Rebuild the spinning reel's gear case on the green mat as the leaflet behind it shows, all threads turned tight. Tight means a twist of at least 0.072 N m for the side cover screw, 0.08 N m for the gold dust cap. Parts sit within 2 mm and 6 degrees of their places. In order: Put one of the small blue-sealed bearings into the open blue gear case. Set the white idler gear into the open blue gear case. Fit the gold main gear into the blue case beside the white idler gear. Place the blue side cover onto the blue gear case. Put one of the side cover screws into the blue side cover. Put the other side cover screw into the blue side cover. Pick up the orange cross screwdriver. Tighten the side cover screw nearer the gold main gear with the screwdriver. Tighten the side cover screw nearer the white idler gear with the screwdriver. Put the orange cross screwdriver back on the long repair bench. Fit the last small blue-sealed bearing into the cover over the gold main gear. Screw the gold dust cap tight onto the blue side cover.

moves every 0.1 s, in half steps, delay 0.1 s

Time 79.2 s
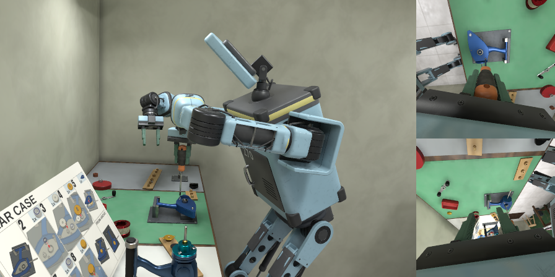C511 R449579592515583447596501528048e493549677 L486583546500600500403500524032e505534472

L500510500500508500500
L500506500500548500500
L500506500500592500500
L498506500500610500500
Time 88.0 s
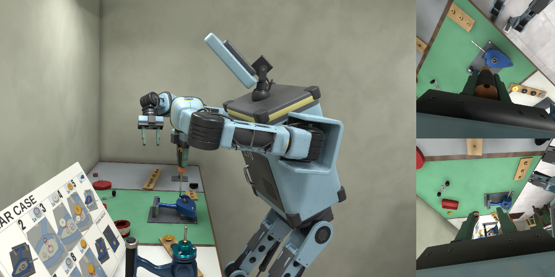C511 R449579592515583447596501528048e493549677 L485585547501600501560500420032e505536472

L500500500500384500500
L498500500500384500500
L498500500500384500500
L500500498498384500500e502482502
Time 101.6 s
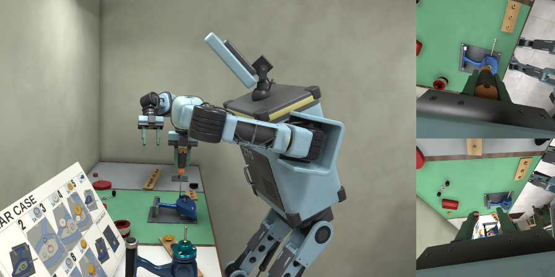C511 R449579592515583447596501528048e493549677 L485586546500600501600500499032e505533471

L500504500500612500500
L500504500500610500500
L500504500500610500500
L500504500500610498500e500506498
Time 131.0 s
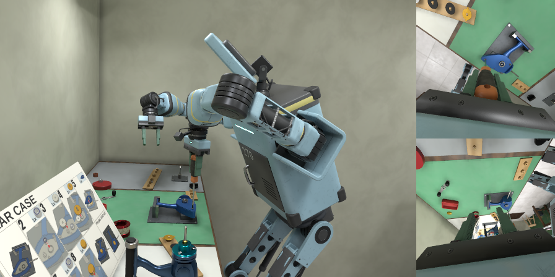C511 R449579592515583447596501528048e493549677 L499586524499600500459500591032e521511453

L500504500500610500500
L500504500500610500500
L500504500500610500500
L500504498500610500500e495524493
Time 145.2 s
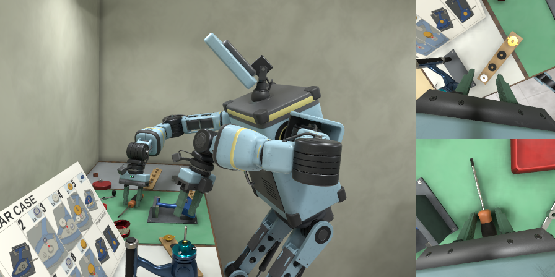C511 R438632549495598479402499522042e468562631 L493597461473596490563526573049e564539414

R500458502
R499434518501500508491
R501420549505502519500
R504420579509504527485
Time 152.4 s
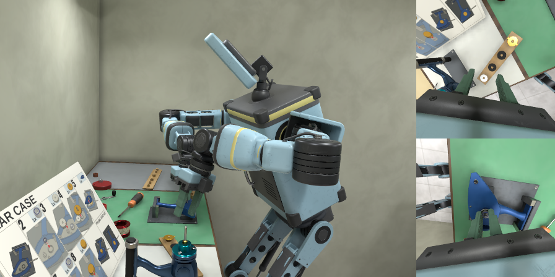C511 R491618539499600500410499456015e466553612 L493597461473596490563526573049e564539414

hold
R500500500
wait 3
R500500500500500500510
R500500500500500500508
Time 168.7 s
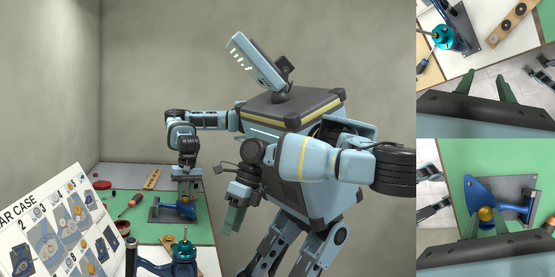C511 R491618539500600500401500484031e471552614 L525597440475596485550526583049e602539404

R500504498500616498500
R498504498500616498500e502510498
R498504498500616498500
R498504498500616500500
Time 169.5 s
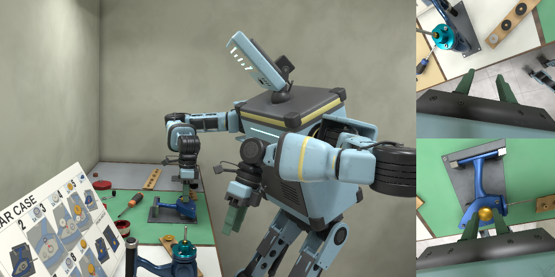C511 R492618539500600500501500600031e472557614 L525597439475596485550526583049e602539404

R498504502500616498500
R498504502502608500500
R498504502502568500500
R498504502502524500500
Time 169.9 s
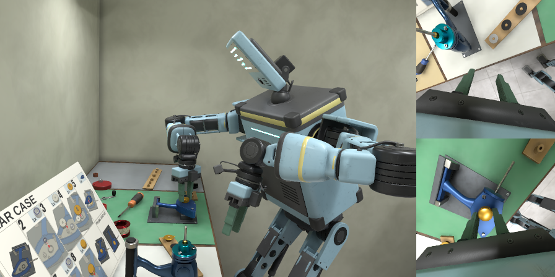C511 R492618539500600500575500566031e473560614 L525597439475596485550526583049e602539404

hold
hold
R500500500500500500500
hold
hold
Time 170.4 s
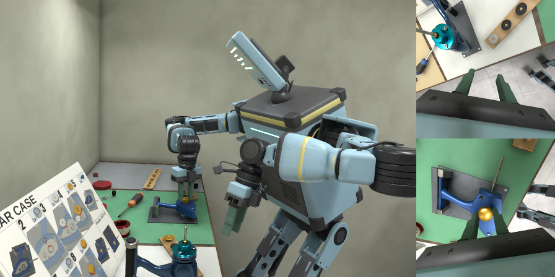C511 R492618539500600500582500558031e473561614 L524597439475596485550526583049e602539404

hold
R498502502500452500510
R498504502500404500507
R498504502500388500500e498486498
R500500500500386500500
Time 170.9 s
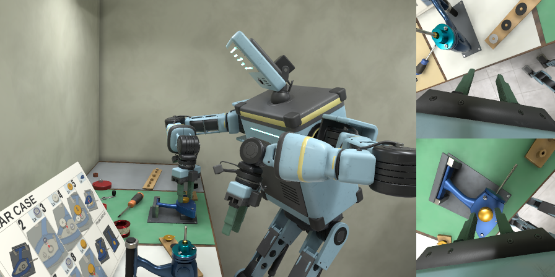C511 R491618539500600500564500576041e473560614 L524597439475596485550526583049e602539404

R500498500498386500500
R500500500498386500500e498486500
R500500500498386502500
R500500500500386502500
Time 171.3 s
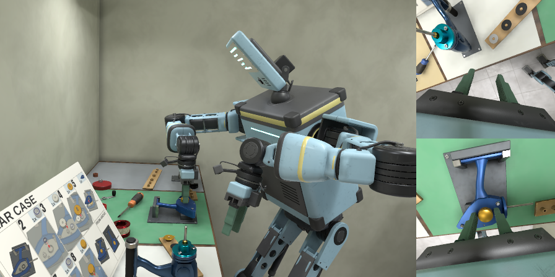C511 R491618539500600500473500596038e472557614 L524597439475596485550526583049e602539404

R500500500500386500500
R500500500500386500500e498486498
R500500500498386500500
R500498498498386500500
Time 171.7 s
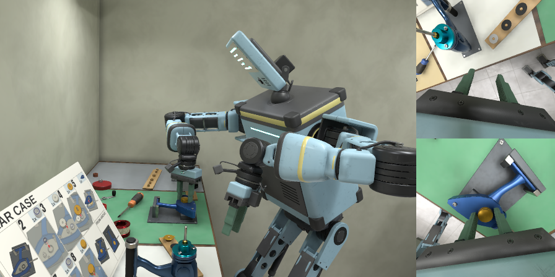C511 R491618539500600500409500541038e472555614 L524597439475596485550526583049e602539404

R500500500500386500500e498488496
R500500500500384500500
R500500500498386500500
R500500500498386500500e498486500
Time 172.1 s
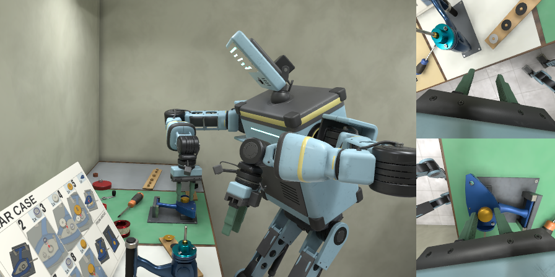C511 R491618539500600500410500457038e472552613 L524597439475596485550526583049e602539404

R500500500500386500500
R500498498500386502500
R500498500498386502500
R500500500498386500500e500488498
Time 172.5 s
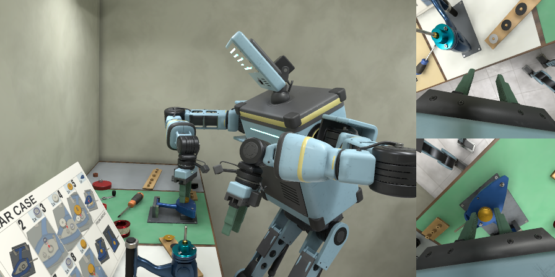C511 R491618539500600500476500403038e471550613 L524597439475596485550526583049e602539404

R500500500500386500500
R500500498500386500500
R500500500500386500500e500490496
R500500500500386500500
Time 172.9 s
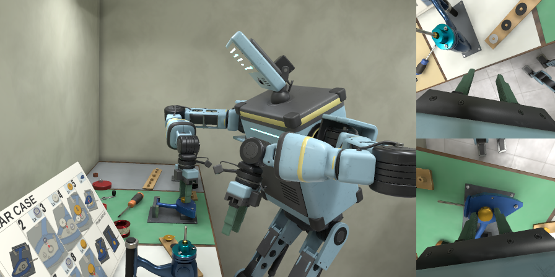C511 R491618539500600500549500413038e471548612 L524597439475596485550526583049e602539404

R500500500498386500500
R500500500498400500462
R500500500500482502500e500496496
R500500500502568500500
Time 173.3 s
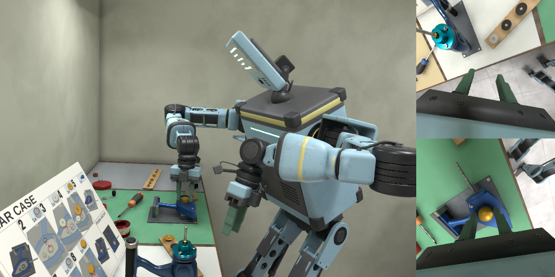C511 R491618539501600500599499488032e471547612 L524597439475596485550526583049e602539404

R500500500500608500500
R500500500500614500500e500504502
R500500500500614500500
R500500500502616500500
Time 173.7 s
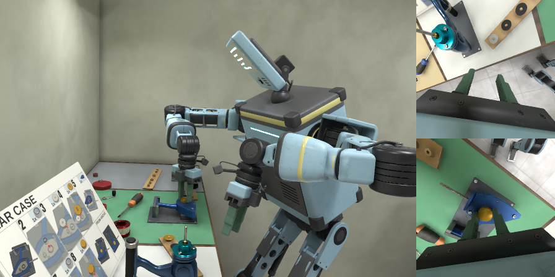C511 R491618539500600500570500429031e471548612 L524597439475596485550526583049e602539404

R500500500502616498500
R502500500500614498500e500504504
R502500500500614500500
R502500498502614500500
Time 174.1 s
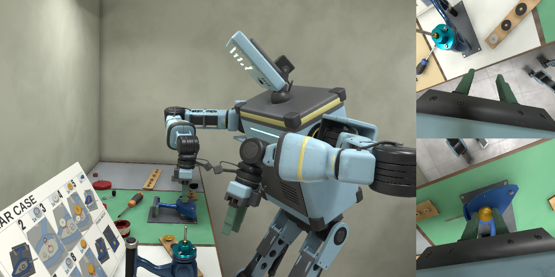C511 R491618539500600500490500400031e471550613 L524597440475596485550526583049e602539404

R502500498500614498500
R500500498500614498500
R500500498500616498500e502506498
R500500498502614498500
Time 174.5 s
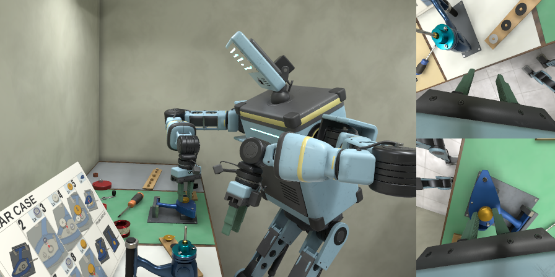C511 R491618539500600500418500443031e472552613 L524597440475596485550526583049e602539404

R500500498502614498500
R500500498500614498500
R500500498500614500500e500506502
R498502498500616500500
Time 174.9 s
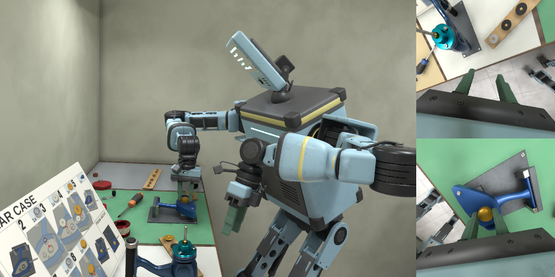C511 R492618539500600500404500526031e472555614 L524597439475596485550526583049e602539404

R498502498500616500500
R498502498500614500500
R498502498500614500500e502510502
R498502500500614500500
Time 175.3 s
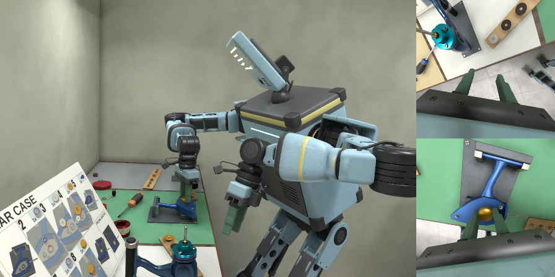C511 R492618539500600500449500586031e472557614 L525597440475596485550526583049e602539404

R498502500500614500500
R498502500500614498500e502512502
R498502500502616498500
R498502502502606500500
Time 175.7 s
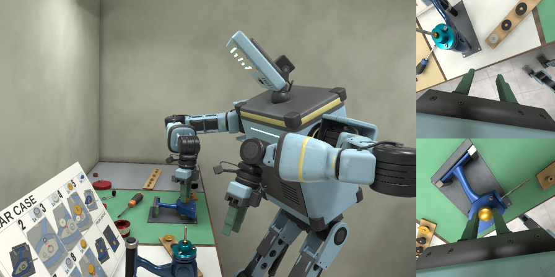C511 R492618539500600500543500590031e473559614 L524597439475596485550526583049e602539404

R498502502502566500500
R498502502502524500500
hold
hold
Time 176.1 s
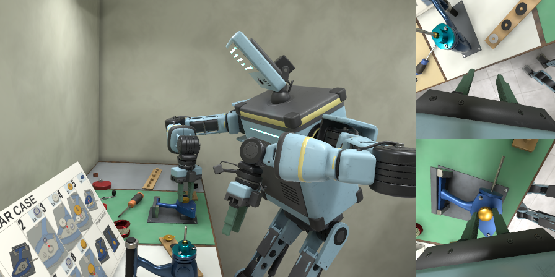C511 R492618539500600500582500557031e473561614 L525597439475596485550526583049e602539404

R498502502500450500510
R498502502500402500507e498484500
R500500500500386500500
R500498500500384500500
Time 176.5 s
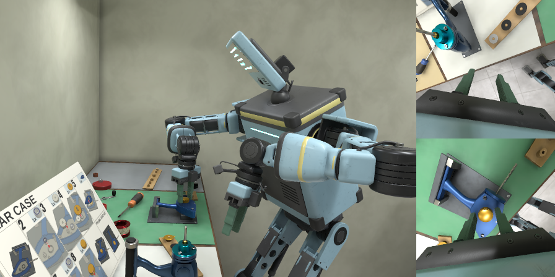C511 R491618539500600500557500582041e473560614 L524597439475596485550526583049e602539404

R500502500500386500500
R500500500498386500500e496482500
R500500500498386500500
R500500500498386502500
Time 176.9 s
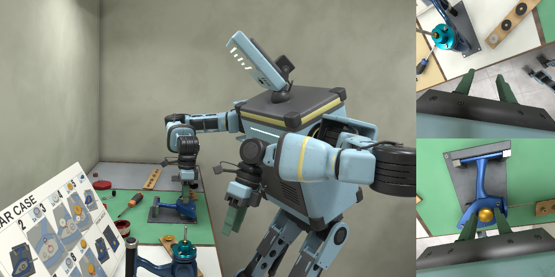C511 R491618539500600500473500596038e472557614 L524597439475596485550526583049e602539404

R500498500498384502500
R500500500500386500500e498486498
R500500500500386500500
R500500500498386500500
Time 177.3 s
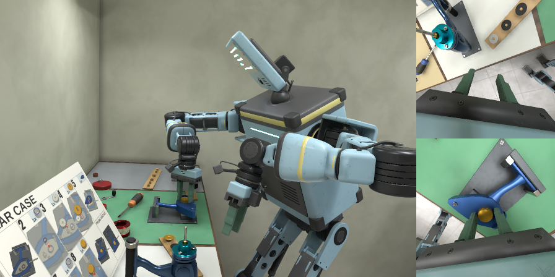C511 R491618539500600500409500541038e472555614 L524597439475596485550526583049e602539404

R502500500498386500500e498486500
R500500500500386500500
R500500500500386502500
R500500498498386500500
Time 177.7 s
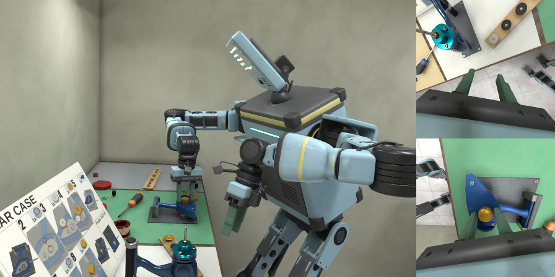C511 R491618539500600500410500457038e471552613 L524597439475596485550526583049e602539404

R500498500498386500500e500486496
R500500500500386500500
R500500500500386502500
R500500500498384500500
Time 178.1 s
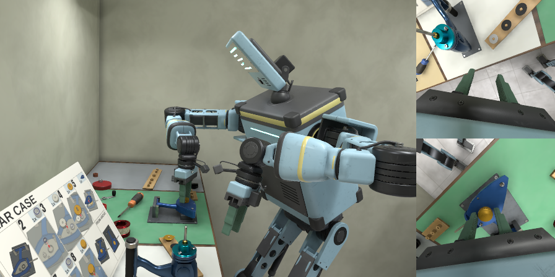C511 R491618539500600500475500403038e471550613 L524597439475596485550526583049e602539404

R500500500498384500500e500488498
R500500500500386500500
R500500500500386502500
R500500500500386502500
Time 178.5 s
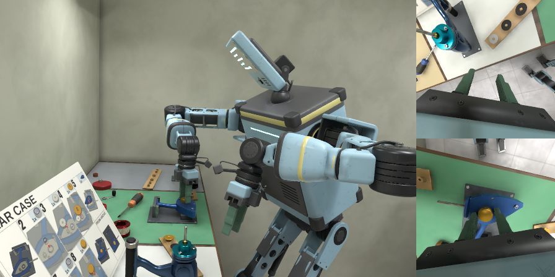C511 R491618539500600500558500419038e471548612 L524597439475596485550526583049e602539404

R500500500500386500500e498486496
R500500500500402500462
R500500500500482500500
R500500500500568500500
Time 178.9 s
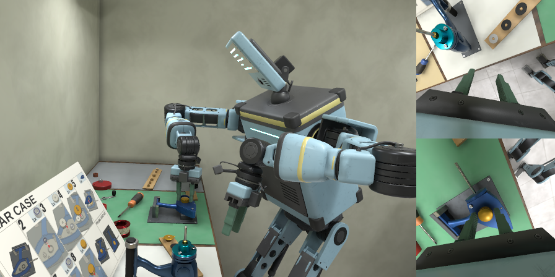C511 R491618539500600500599500487038e471546612 L524597439475596485550526583049e602539404

R500500500500608500500
R500500500500614498500e502504500
R500500500500614498500
R500500500500614500500
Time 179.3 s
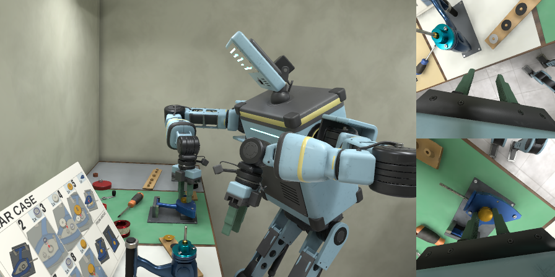C511 R491618539500600500570500429031e471548612 L524597439475596485550526583049e602539404

R500500500500614500500
R500500500500614498500e500506502
R500500500500614498500
R500500498502614498500
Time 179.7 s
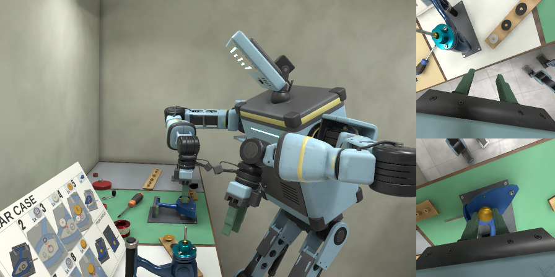C511 R491618539500600500490500400031e471550613 L524597440475596485550526583049e602539404

R500500498502616498500
R500500498502614500500
R500500498502614500500e500506500
R500500498500614498500
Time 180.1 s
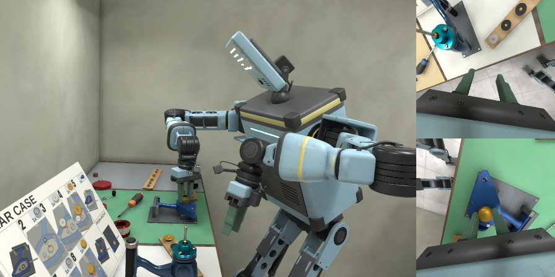C511 R491618539500600500417500444031e471552613 L524597440475596485550526583049e602539404

R500500498500614498500
R500500498500614498500e502508500
R500500498500614498500
R498500498500614500500
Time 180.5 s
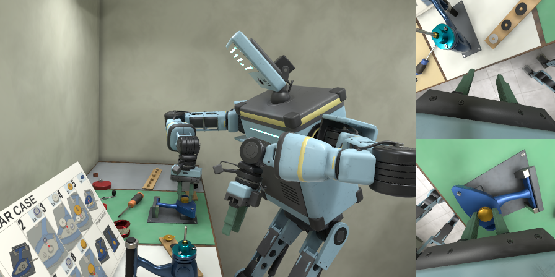C511 R492618539500600500404500527031e472554614 L524597439475596485550526583049e602539404

R498502498500614500500
R498502498500614498500e502510502
R498502500500616498500
R498502500500616500500
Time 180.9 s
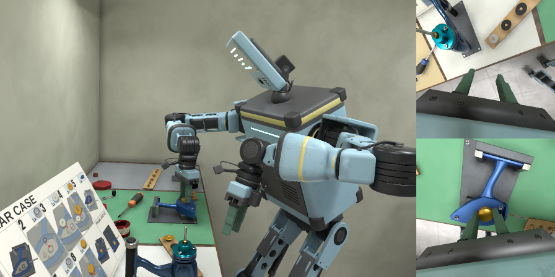C511 R492618539500600500458500591031e472557614 L525597439475596485550526583049e602539404

R498502500502614500500e500508500
R498502500502614500500
R498502500502614500500
R498502502502606500500
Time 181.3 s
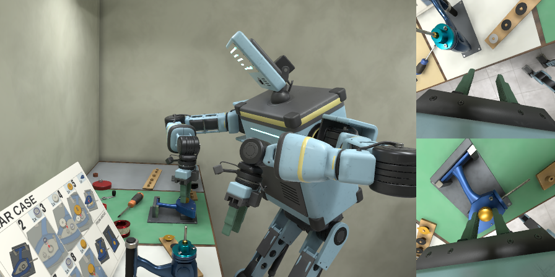C511 R492618539500600500543500590031e473559614 L525597439475596485550526583049e602539404

R498502502502566500500
hold
hold
hold
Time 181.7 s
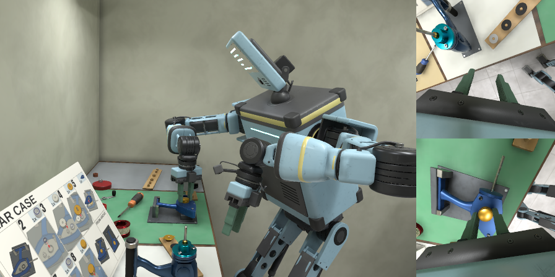C511 R492618539499600500582501557031e473562614 L525597439475596485550526583049e602539404

R498502502502452498510
R498502502500406500507e498484498
R498502502500388500500
R500498500500386500500
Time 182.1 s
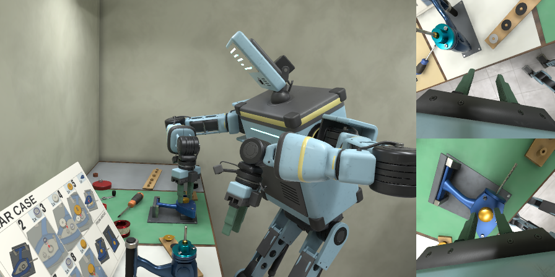C511 R491619539500600500558500582038e473560614 L524597439475596485550526583049e602539404

R502500500500388500500
R500500500500390500500e496484498
R500500500498390500500
R500500500498390500500
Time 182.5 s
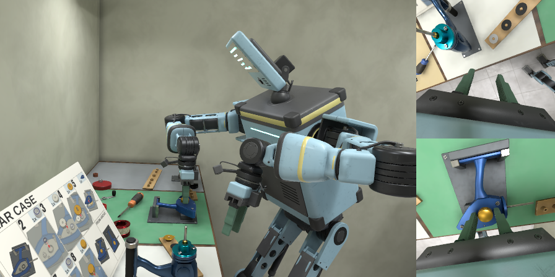C511 R491619539500600500475500597038e472557614 L524597439475596485550526583049e602539404

R500500500498388500500e498486498
R500500498500386502500
R500498500500388502500
R500500500500388500500
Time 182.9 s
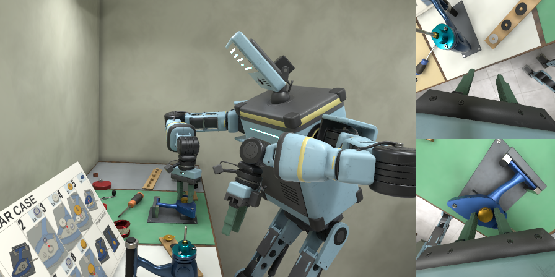C511 R491619539500600500411500545038e472555613 L524597439475596485550526583049e602539404

R500500500498388500500e500486500
R500500500498388500500
R500500500500388500500
R500502500500404500462
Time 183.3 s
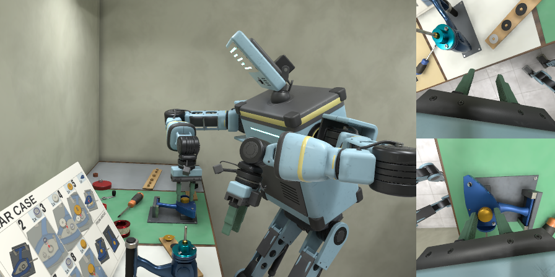C511 R491618539500600500407500462038e472552613 L524597439475596485550526583049e602539404

R500498498500482500500e498494500
R500500500500568500500
R500500500500606500500
R500500500500612500500e502508502
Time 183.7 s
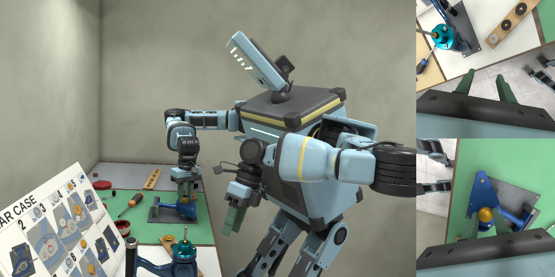C511 R491619539500600500414500449031e471552613 L524597440475596485550526583049e602539404

R500500500500612500500
R500500500500612500500
R500500500502610498500e500510500
R500500500502612498500
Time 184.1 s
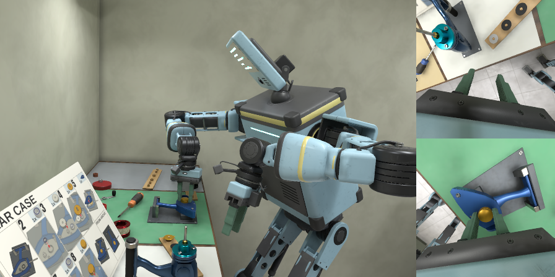C511 R491619539500600500405500531031e472555614 L524597439475596485550526583049e602539404

R500500500500612500500
R500500500500612500500
R498500500500612500500e502506500
R498500500502612500500
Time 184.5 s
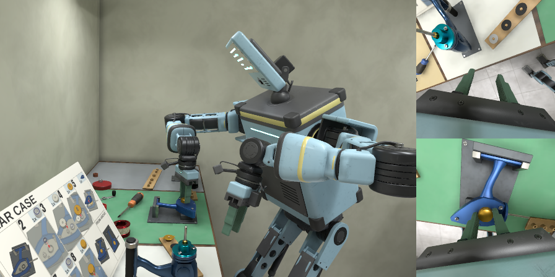C511 R491619539500600500461500592031e472558614 L524597439475596485550526583049e602539404

R498500500502612498500
R500500500500612500500
R500500500500614500500e502510502
R500500500502606500500
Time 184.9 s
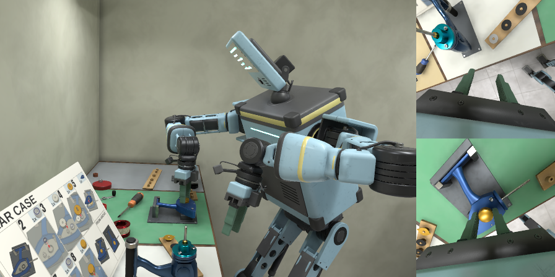C511 R491619539500600500543500590032e473560614 L524597439475596485550526583049e602539404

R500500500502568500500
R500500500500524500500
hold
hold
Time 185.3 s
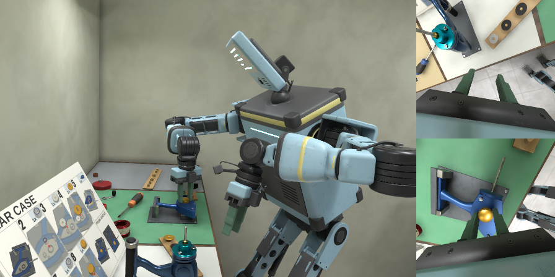C511 R491619539500600500581500558031e473561614 L524597439475596485550526583049e602539404

R500502500500502500510
hold
R500500500
hold
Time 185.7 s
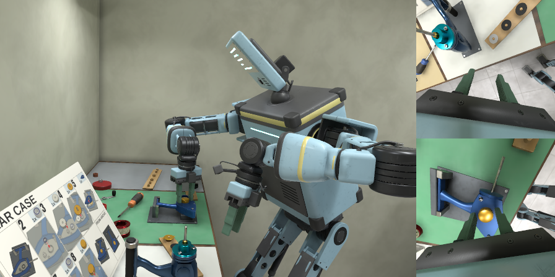C511 R491619539500600500582500557041e473562614 L524597439475596485550526583049e602539404

R500482500500498500500
R500454500500496500500
R498436506498478504514
R498436514496450508500e496458524
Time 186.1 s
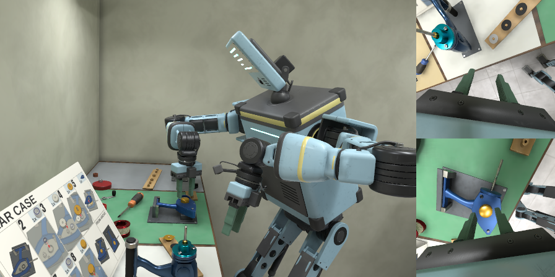C511 R491612539499600500580501560041e473559614 L524597439475596485550526583049e602539404

R498446520494430512512e502460526
R496456522496424514500e504468532
R496462522498424516500
R496464522500422516500
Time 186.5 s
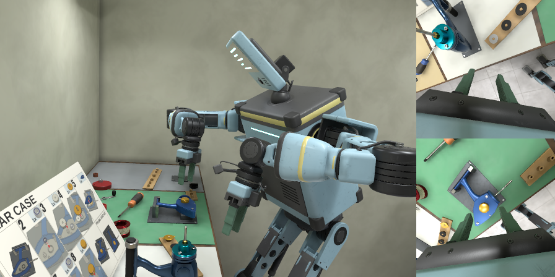C511 R491601544491599495539508592060e473551620 L524597439475596485550526583049e602539404

R496462522502422518500
R496462522502424518500
R498464520502428518500e512474536
R498468518504438518500
